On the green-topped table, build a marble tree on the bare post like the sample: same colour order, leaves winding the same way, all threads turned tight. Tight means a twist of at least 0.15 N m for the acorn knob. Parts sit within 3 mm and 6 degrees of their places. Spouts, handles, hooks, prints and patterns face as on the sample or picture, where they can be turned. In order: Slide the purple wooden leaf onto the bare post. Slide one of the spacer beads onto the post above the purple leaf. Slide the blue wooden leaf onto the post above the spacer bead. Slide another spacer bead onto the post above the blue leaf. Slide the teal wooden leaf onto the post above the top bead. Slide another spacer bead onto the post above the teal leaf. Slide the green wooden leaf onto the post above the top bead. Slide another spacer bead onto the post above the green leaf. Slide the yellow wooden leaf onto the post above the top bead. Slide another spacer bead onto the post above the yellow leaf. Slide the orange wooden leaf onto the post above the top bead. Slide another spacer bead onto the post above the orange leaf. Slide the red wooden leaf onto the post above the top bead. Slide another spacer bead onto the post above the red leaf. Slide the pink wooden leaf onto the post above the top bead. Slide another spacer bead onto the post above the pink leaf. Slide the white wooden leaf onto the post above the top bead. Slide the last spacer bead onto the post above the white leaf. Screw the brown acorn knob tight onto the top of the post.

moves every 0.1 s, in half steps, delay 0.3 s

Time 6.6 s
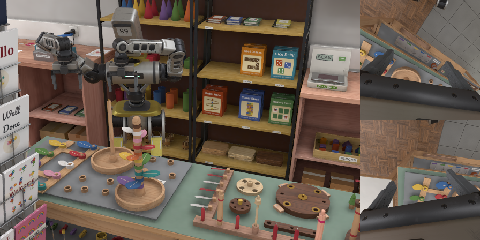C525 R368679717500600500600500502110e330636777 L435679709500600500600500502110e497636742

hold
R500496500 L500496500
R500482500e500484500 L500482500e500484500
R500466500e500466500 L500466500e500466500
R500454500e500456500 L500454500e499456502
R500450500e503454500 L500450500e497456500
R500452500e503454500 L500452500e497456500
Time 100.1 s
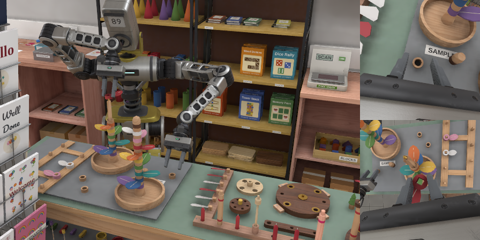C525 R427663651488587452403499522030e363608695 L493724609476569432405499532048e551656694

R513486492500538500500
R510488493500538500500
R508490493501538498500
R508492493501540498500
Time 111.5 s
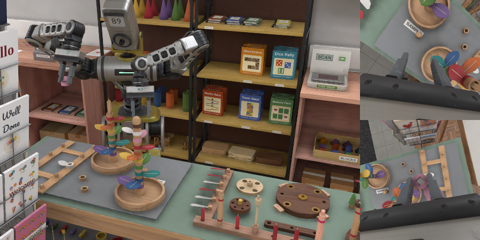C525 R390641633481587454408500539031e346610703 L462680632504593464401500489050e520615689

R572518513501522498500 L504556468514468505500
R572522513501522498500 L502560467512468507500e469536467
R571528512501520498500 L502566464512468507500
R571530512501520498500 L503570462511468508500
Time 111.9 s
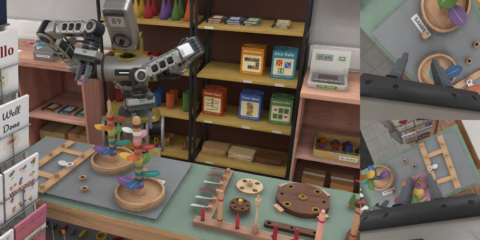C525 R403642636474587459415500553031e361605699 L464689627508597476405500467050e514621682

R569532511501522498500 L501574461511468508500
R567534510500522500500 L503574462511468508500
R557532507500522500500 L503566470510470510500
R545528506501520498500 L503552475508474509500
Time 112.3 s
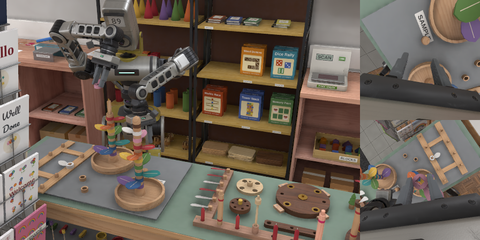C525 R419647639468588464425500566031e376605694 L464702619508599488416500446050e508631675

R526520505501516498500 L503534485505480506500
R510510500500510500500 L502518494502486504500
L500506497500492503500
R500500500500502500500
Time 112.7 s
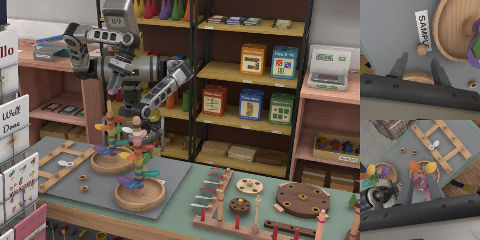C525 R433654641463588471438500579031e390608691 L465718611502600499432500426050e503644670

L500500500
hold
R497502498
R476508485
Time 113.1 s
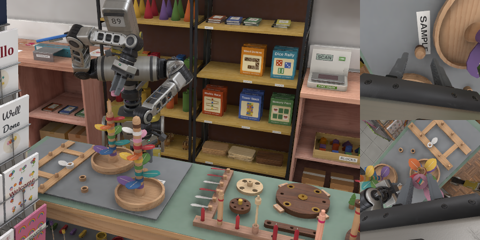C525 R434656641461588473442500582031e392609691 L465721610500600500438500422050e502647669

R457514474498498499500
R465518480e472498497
R488520493
R502520501
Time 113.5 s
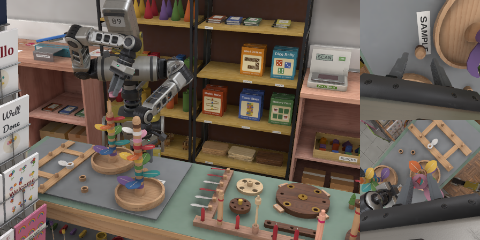C525 R431657639461588473442500582031e391609690 L466721610500600500438500422050e503646669

R500524500
R498528499
R500532500
R500538500
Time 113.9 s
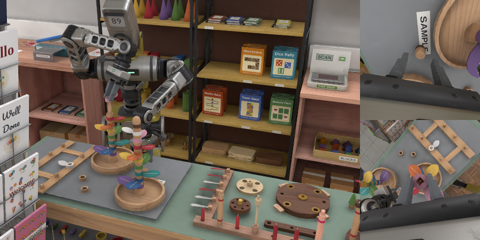C525 R428660637462588472442501581031e387609690 L466721610500600500438500422050e503646669

R500540500
R500536500
R500526500
R500516500
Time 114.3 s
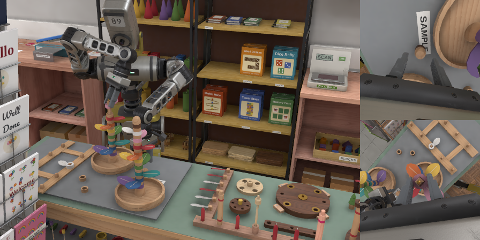C525 R428669637462588472442501581031e386611688 L465721610500600500438500422050e503646669

R500510500500500500518
hold
hold
hold
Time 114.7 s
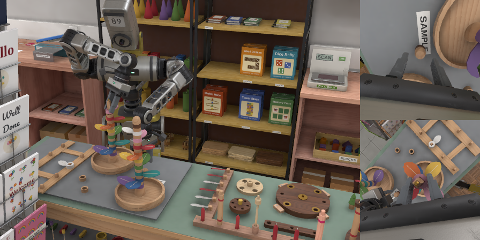C525 R428674637462588472442501581034e386613686 L465721610500600500438500422050e503646669

hold
R500496500
R502490501
R508478506
R516466512500498500500
R529450519498490503500
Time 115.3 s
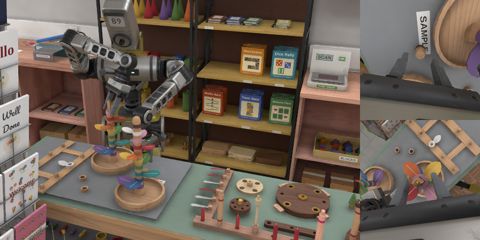C525 R428674637462588472442501581049e386613686 L465721610500600500438500422050e503646669

R535436523496480505500
R521428508495470506500
R496430485494466508500
R470446453492464507500
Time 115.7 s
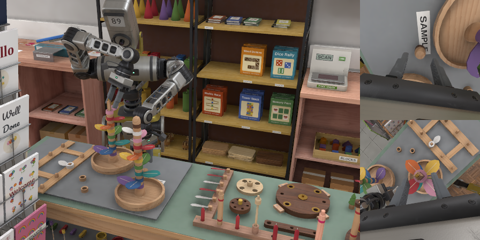C525 R432667640462588470439501579049e388610689 L465721610500600500438500422050e503646669

R455464430492464504500
R448492415494466505500
R448514409494470505500
R453534408492472504500
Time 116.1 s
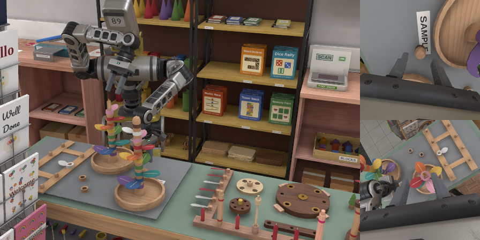C525 R432652637467584458422501562049e386606692 L466721610500600500438500422050e503646669

R456550411492474504500
R462564417492474504500e465536477
R467574426492474501500
R473584435492474501500
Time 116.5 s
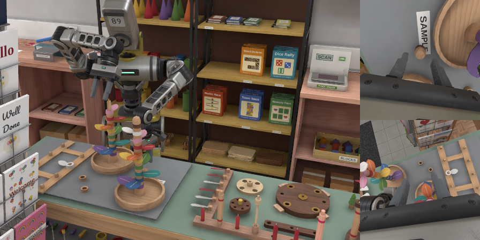C525 R421654618475581447410500543049e375611688 L465721610500600500438500422050e503646669

R477590441493474502500
R481596449493474502500
R485600457492474501500
R488602466493474500500
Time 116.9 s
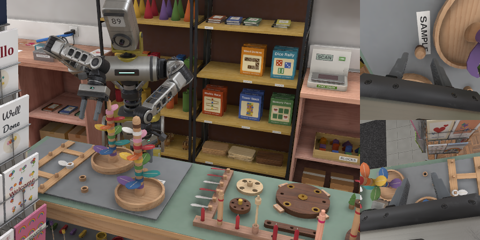C525 R414670601485577438403500524049e368620682 L465721610500600500438500422050e503646669

R490604473493474500500e476552485
R493606480493472500500e473562485
R493606482493474500500e471574486
R493600485493478500500
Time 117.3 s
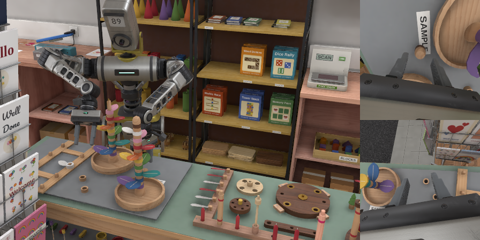C525 R410691592496574433400500505049e362632677 L465721610500600500438500422050e503646669

R495586486494484498500
R497566490496490499500
R497544490498494499500
R499522494
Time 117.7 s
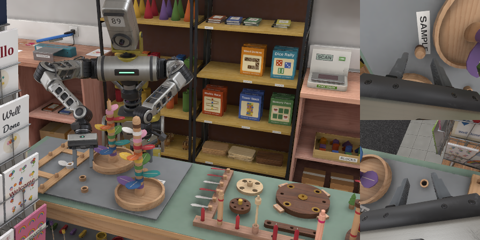C525 R409713588509570430401499486049e357646674 L465721610500600500438500422050e503646669

hold
hold
hold
R502516494499500502500
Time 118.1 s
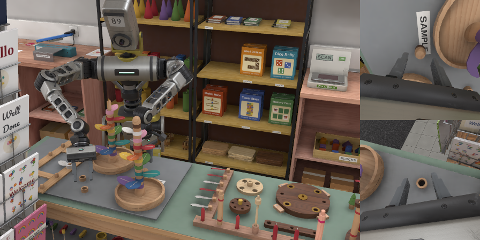C525 R408724586514569429402500481049e357654673 L465721610500600500438500422050e503646669

R503532490
R503538492
R501530496
R501522498e507514498
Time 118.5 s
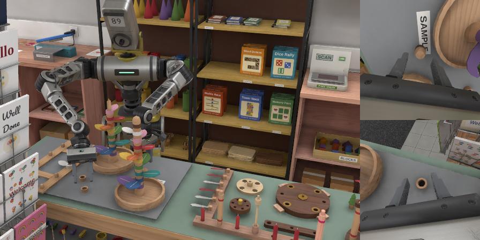C525 R408726585514569429402499481049e358655673 L465721610500600500438500422050e503646669

R501514498e507506498
Re503502500
hold
hold
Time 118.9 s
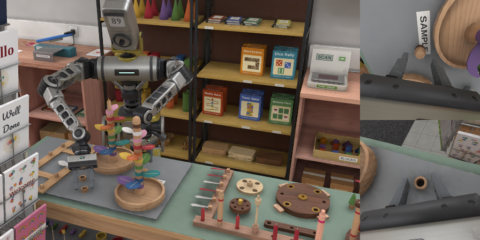C525 R409732584514569429402499481049e360660672 L465721610500600500438500422050e503646669

R500500500500500500460
R500500500500500500460
R500500500500500500470
hold
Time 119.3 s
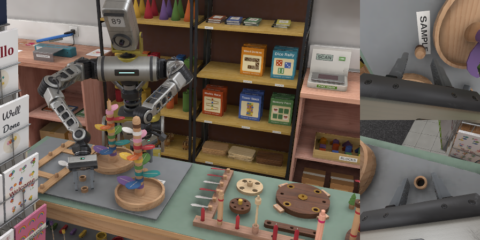C525 R409733584514569429402499481045e360660671 L465721610500600500438500422050e503646669

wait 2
R500498500
R500492500
R500478500
R500464500
R498446509500496500500e475472511
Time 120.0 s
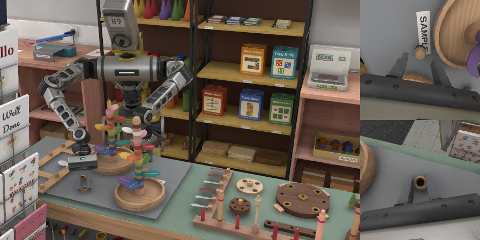C525 R409732584514569429402499481027e360660671 L465721610500600500438500422050e503646669

R498430523500486500500e456464520
R497418538500480500500e447450528
R497414548500476500500e443442537
R497412555501474498500e445442541
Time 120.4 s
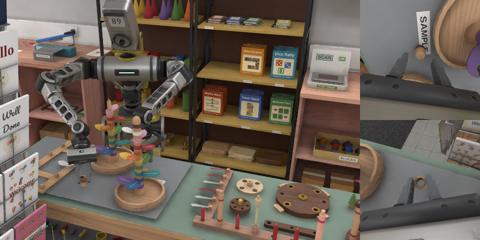C525 R409723585515569429402499478027e358656672 L466721610500600500438500422050e503646669

R497412558501472498500e448444546
R499414559500472500500e452450549
R503416564500472500500
R507416568500474500500
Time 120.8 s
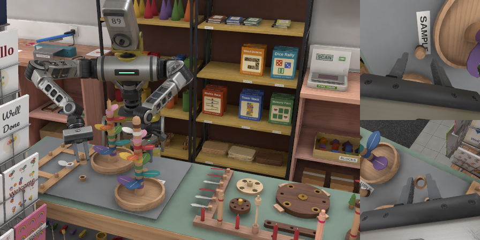C525 R408707594526569432407499464027e346644680 L465721610500600500438500422050e503646669

R511418570502476501500
R515420571503476500500
R518422570501478498500
R519424571500480500500
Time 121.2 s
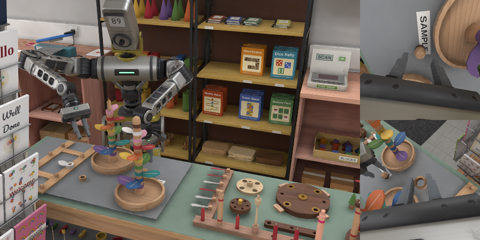C525 R409686610540568439417499444027e336636691 L465721610500600500438500422050e503646669

R524424572502480501500e485478534
R526428569502482501500e491476528
R525434563500484500500e493480522
R522448551501486498500e497486515
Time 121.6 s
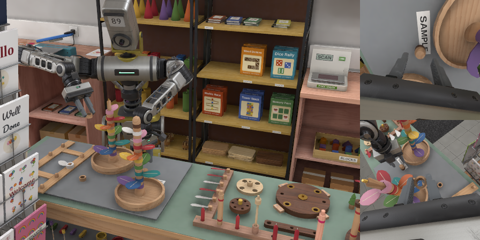C525 R412669625549568446427499432027e329632699 L465721610500600500438500422050e503646669

R521464535501488498500
R515480521500492500500
R507492508500496500500
hold
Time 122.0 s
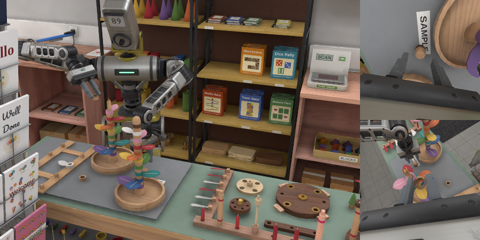C525 R417656638555569453435500424027e328628704 L465721610500600500438500422050e503646669

hold
R500500500
R506500499
R528504493
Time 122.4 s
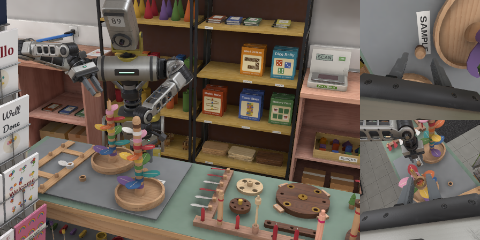C525 R419655640557569454437500422027e328627704 L465721610500600500438500422050e503646669

R551508488
R557508487
R545506489
R525512493
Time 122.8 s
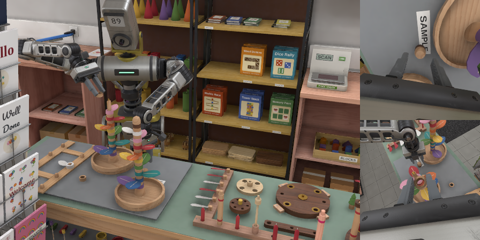C525 R423655639557569454437500422027e330626703 L465721610500600500438500422050e503646669

R508518499
R500522500
R500524500
R500532500
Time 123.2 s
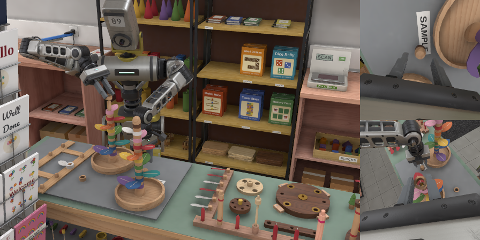C525 R431657637556569454437500422027e337624697 L466721610500600500438500422050e503646669

R500542500e501502498
R501548498e504504495
R500528500
R500520500
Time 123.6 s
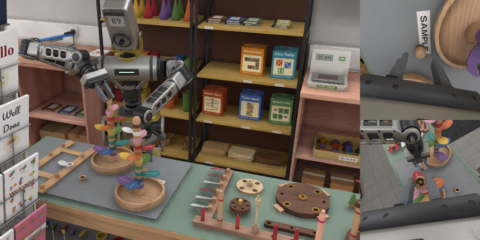C525 R431663637557568454437500422027e336625697 L465721611500600500438500422050e503646669

R500514500499500502525
hold
hold
hold
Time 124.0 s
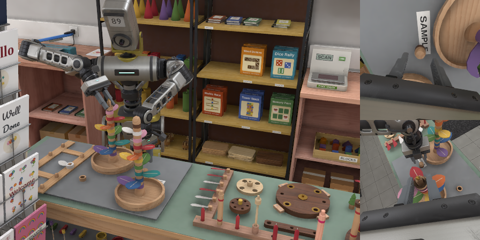C525 R431669637557569454437500422027e336626696 L465721610500600500438500422050e503646669

hold
R500496500
R499490502
R494478505
R483472510
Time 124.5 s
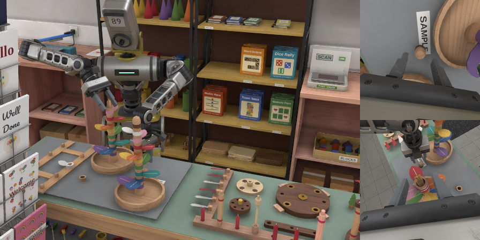C525 R431669637556569454437499422052e336626696 L465721610500600500438500422050e503646669

R457486518
R431510519
R416536513
R415554504
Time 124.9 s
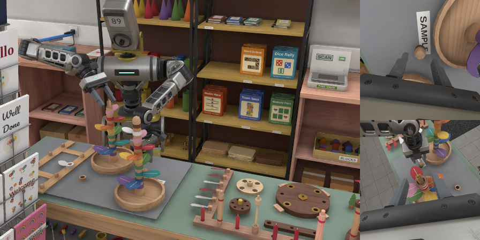C525 R428665638556569454437499422052e335625698 L466721610500600500438500422050e503646669

R422566495501502498500e453552540
R431574486
R438580479
R445586474
